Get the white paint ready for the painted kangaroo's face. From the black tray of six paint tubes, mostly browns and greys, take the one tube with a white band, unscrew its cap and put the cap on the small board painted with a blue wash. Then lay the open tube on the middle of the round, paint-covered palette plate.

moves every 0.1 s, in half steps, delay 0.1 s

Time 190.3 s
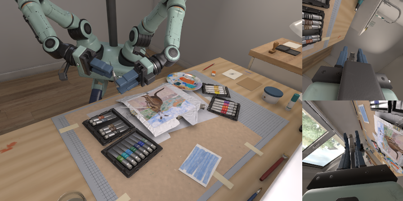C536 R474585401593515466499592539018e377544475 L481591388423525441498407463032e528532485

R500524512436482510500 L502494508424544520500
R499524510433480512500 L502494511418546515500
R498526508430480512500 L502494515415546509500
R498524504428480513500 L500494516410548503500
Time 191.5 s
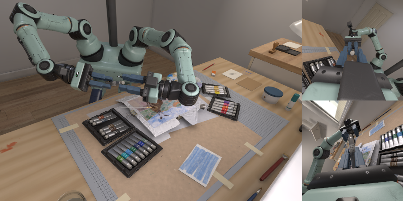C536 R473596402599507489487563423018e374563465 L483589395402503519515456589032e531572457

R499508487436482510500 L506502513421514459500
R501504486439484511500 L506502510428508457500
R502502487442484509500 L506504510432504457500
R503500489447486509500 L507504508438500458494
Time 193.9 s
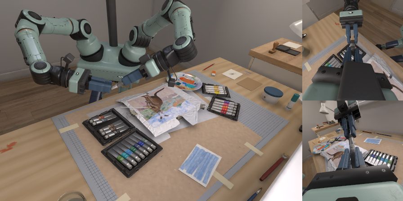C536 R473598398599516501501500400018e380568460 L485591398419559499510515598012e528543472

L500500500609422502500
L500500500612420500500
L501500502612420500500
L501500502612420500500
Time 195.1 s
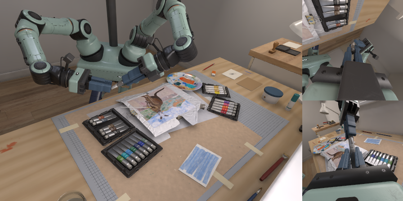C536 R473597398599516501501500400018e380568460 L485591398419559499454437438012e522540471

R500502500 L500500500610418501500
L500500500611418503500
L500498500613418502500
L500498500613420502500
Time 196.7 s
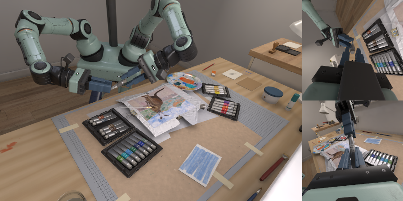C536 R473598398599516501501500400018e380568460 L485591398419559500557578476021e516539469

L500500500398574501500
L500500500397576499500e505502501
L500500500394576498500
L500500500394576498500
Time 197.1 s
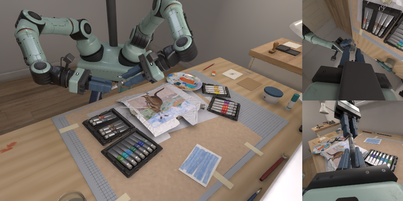C536 R473598398599516501501500400018e380568460 L485591398419559500533545417021e518539470

L501500502395576500500
L500500500395576500500
L500500500394576498500
L500500500394576498500
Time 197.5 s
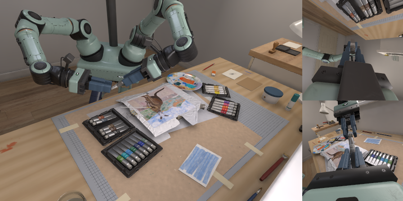C536 R473598398599516501501500400018e380568460 L485591398419558499490486401021e520540470

L500498500394576498500
L500500500397576499500
L500500500397576499500
L500500500397576499500
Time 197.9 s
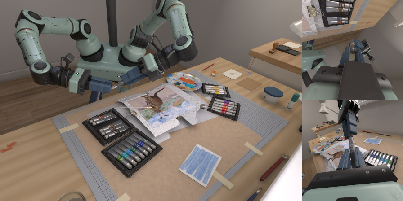C536 R473598398599516501501500400018e380568460 L485590398419559499453434441021e522540471

L500500500395576500500
L500500500394576498500
L500500500394576498500
L500500500394576498500
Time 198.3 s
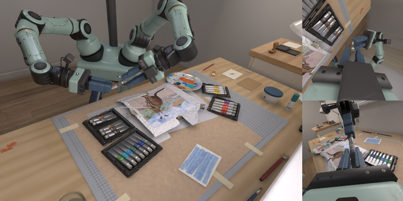C536 R473598398599516501501500400018e380568460 L485591398419559500442420513021e524541471

L501500502395576500500
L502500499395576500500
L502500499395576500500
L500498500394576498500
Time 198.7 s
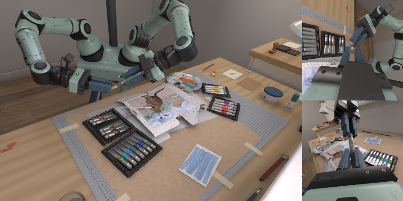C536 R473598398599516501501500400018e380568460 L485591398419559500463450579021e526541471

L500500500394574498500
L500500500395576500500
L500500500401572499500
L500500500430550500500
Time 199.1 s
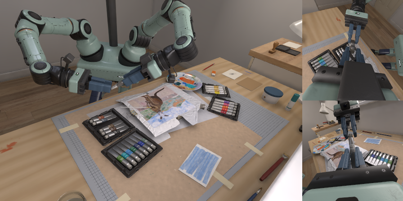C536 R473598398599516501501500400018e380568460 L485590398419559499505508600021e528542472

L500500500462526499500
hold
L500500500
hold
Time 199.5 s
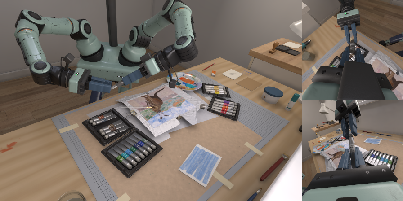C536 R473598398599516501501500400018e380568460 L486590398419559499522531592021e529543472

L500500500500500500479
hold
hold
L500500500
L500500500507496500500
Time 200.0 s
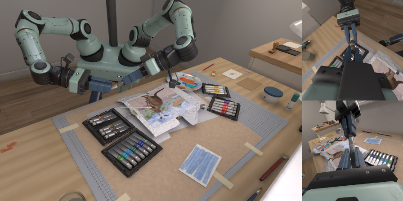C536 R473598398599516501501500400018e380568460 L486590398419559499522531592012e529543472

L500500500535474500500
L500500500568450501500
L500498500593434500500
L500498500603428501500
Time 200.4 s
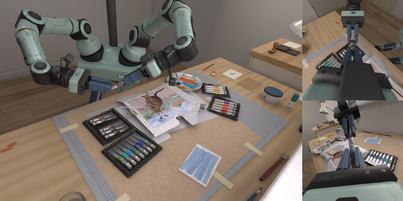C536 R473598398599516501501500400018e380568460 L486591398419559499505508600012e529543472

L500498500603426501500
L500500500605424500500
L500500500606424502500
L500500500606424502500
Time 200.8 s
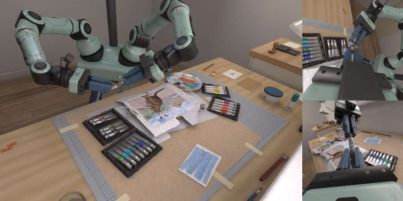C536 R473598398599516501501500400018e380568460 L486590398419559499463451579012e526542472

L500500500604424503500
L500500500605424500500
L500500500606424502500
L500498500606424502500
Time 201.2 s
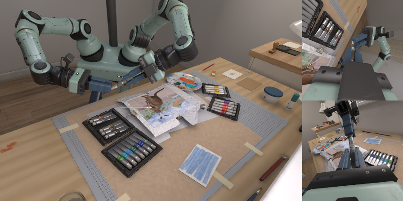C536 R473598398599516501501500400018e380568460 L486590398419559499442420514012e524541471

L500500500604424503500
L500498500604424503500
L500500500606424502500
L500500500606424502500
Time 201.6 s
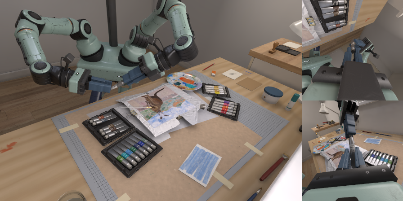C536 R473598398599516501501500400018e380568460 L486590398419559499453434441012e523540471

L500500500606424502500
L500500500603424501500
L500498500604424503500
L500498500604424503500
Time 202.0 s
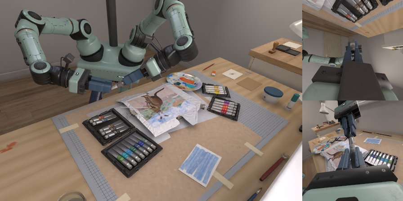C536 R473598398599516501501500400018e380568460 L486590398419559499490485402012e521540470

L500500500606424502500
L500500500606424502500
L500500500606424502500e481496495
L500500500604424503500
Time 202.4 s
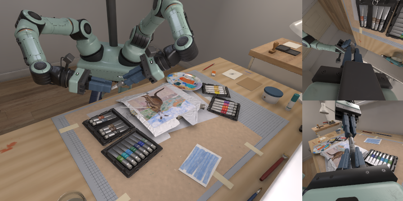C536 R473598398599516501501500400018e380568460 L486590398419559499533545417012e519539470

L500498500603424501500
L500498500599430501500
L503498501571450502500
L505496501538474501500
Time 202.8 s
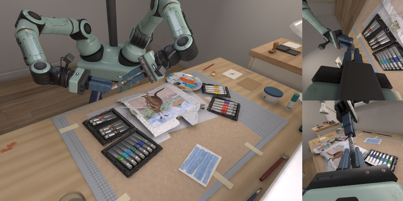C536 R473598398599516501501500400018e380568460 L486590398419559499557579476012e516539469

hold
hold
hold
hold
L526494493491504496509
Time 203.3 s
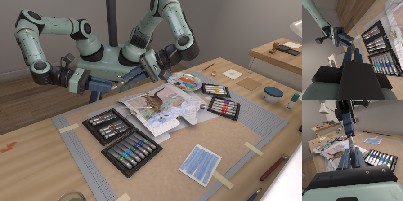C536 R473598398599516501501500400018e380568460 L486590398419559500558580488012e516539469

L553490487478512490500
L581500472455524480500
L591516461436538471500
L593530456426548463500
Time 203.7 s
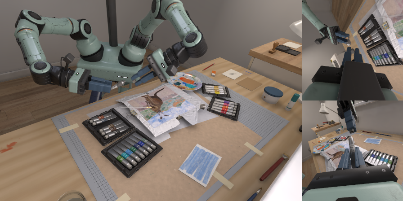C536 R473598398599516501501500400018e380568460 L496589395423564496562573471013e517540468

L589536454424554459500
L583538455427558455500
L576540456430562453500
L572542457433564451500
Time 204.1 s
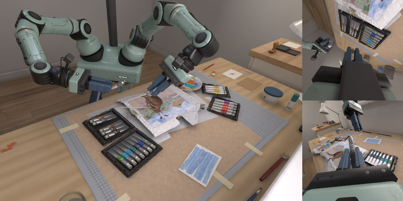C536 R473598398599516501501500400018e380568460 L511595387438577487558535426013e520546465

L570542458439566448500
L569544459442570446500
L567542460447572443500
L565544461453574442500
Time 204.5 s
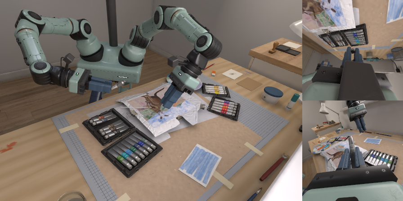C536 R473598398599516501501500400018e380568460 L523602380456587478526489404013e521549463

L565544461457574440500
L565546461463576438500
L565548461467578438500
L567552460472578435500
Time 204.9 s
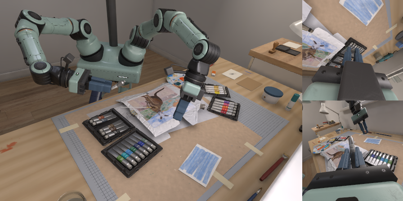C536 R473598398599516501501500400018e380568460 L534610373477593470475465410013e521552461

L569554459479578433500
L569562459485578432500
L570568458489576432500
L567578460492568437500
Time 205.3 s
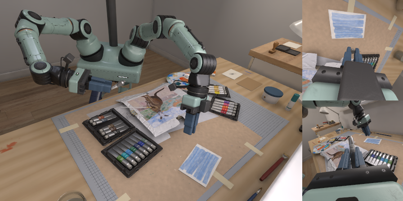C536 R473598398599516501501500400018e380568460 L546620366499594465426475437013e521557458

L559582462496556446500
L543578474500536465500
L527566484
L512542493
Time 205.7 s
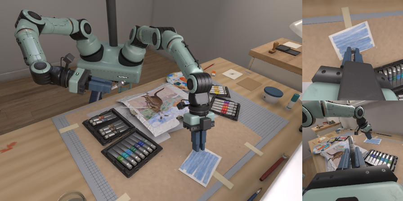C536 R473598398599516501501500400018e380568460 L555633361514591461407499464013e521568454

hold
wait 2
L500502500
L500504500
L500508500
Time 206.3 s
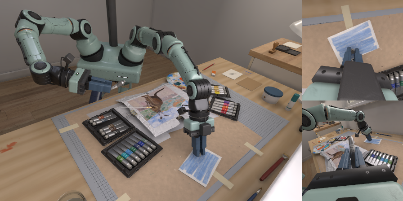C536 R473598398599516501501500400018e380568460 L556637360515591461406500465013e521572452

L500512500
L500514500
L500514500
L500512500
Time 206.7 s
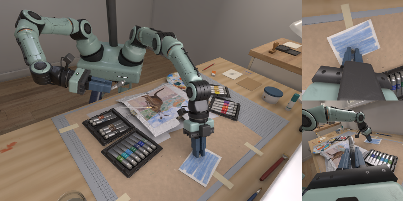C536 R473598398599516501501500400018e380568460 L556639360515591461406500465013e521573452

L500500500500500500509
hold
hold
hold
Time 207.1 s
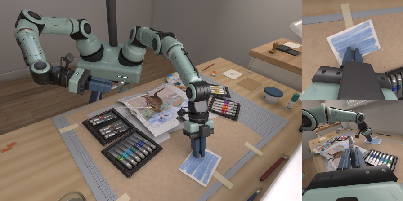C536 R473598398599516501501500400018e380568460 L556639360515591460406500465013e521573452

hold
hold
L500500500500500500517
hold
hold
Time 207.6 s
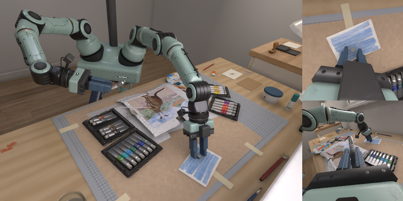C536 R473598398599516501501500400018e380568460 L556639360515591461406500465030e521573452

hold
L498496501
L496480505
L492458510502504499500
L475430520506518494500
L458414530513538487500
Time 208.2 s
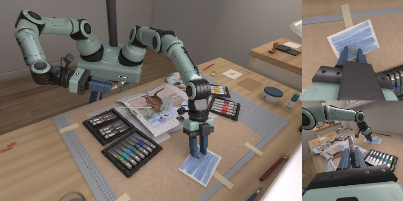C536 R473598398599516501501500400018e380568460 L555637361515591461406500465030e521570453

L437406538522556482500
L427410542525568480500
L423418542527574479500
L423426542528578481500
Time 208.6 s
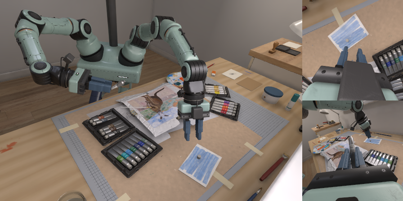C536 R473598398599516501501500400018e380568460 L546621366513593466401511493030e518556457

L422432540527578484500
L422438540527580486500
L420440539525580487500
L422444540524580490500
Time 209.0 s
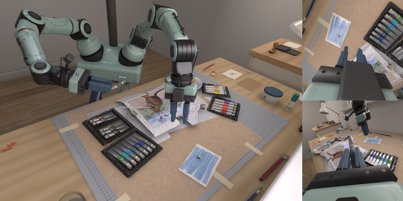C536 R473598398599516501501500400018e380568460 L533609373509597476410519540030e514548461

L419444540523580491500
L417446541524580493500
L413446541523580496500
L406446545522582498500
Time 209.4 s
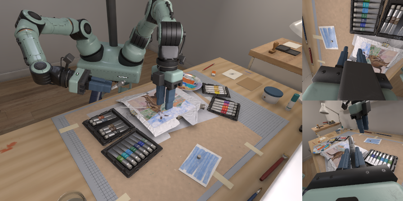C536 R473598398599516501501500400018e380568460 L519599380506599486440515579030e510544463

L396448548522580501500
L389450553519574500500
L382458552513556502500
L381470551508534502500
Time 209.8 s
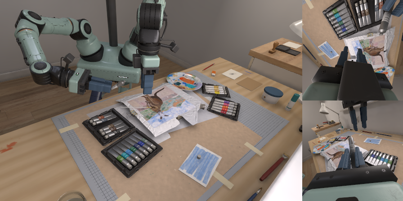C536 R473598398599516501501500400018e380568460 L502590388503600497484504599030e505541464

L392496546
L410520540503506501500
L441538526
L469544514501500502497
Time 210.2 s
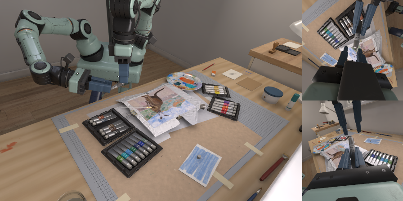C536 R473598398599516501501500400018e380568460 L483588396502600500499500600030e500535469

L489532504500498500496
hold
L500504500500500500497
hold
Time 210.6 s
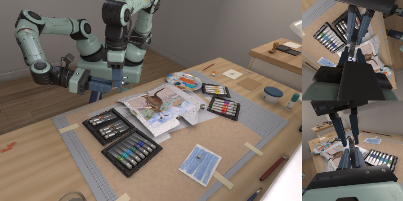C536 R473598398599516501501500400018e380568460 L479594398502600500499500600026e500534470

L500500500500500500497
L500500500500500500500
L500500500500500500497
hold
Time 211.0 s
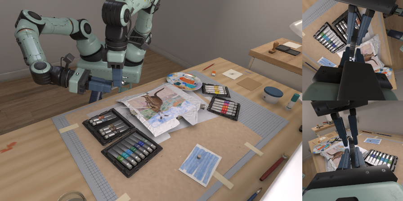C536 R473598398599516501501500400018e380568460 L479594398502600500499500600020e500534470

L500500500500500500497
R499500498500500500497
hold
R500500500 L501500502500500500496
L501500502500500500509
R500500500500502500497
L500500500
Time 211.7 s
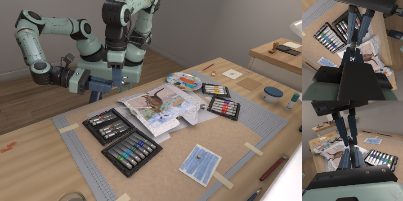C536 R473598398599516502501500400017e380568460 L479594398502600500499500600016e500534470

hold
R499500498500500500497
hold
hold
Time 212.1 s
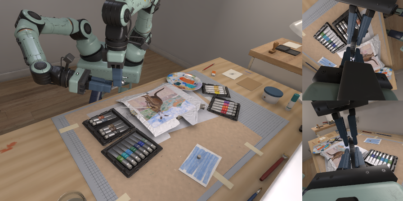C536 R473598398599516501501500400017e380568460 L479594398502600500499500600016e500534470

hold
R500500500500500500523
hold
hold
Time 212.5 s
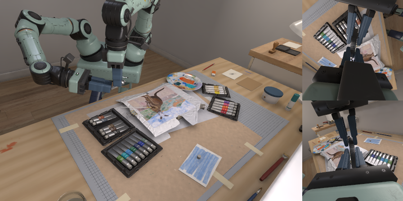C536 R473598398599516501501500400034e380568460 L479594398502600500499500600016e500534470

hold
R496498500 L511494503
R486496499 L528486509
R468492501 L552482525
R451488499 L572490550499496503500
